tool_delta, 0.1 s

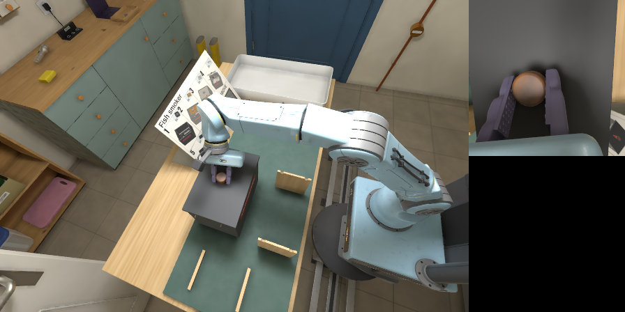R -104 558 257, -10 82 -56, -98 0 18, 31. Camera 785, -8 86 51, 100 9 0

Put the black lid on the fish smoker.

R500500500500500500469
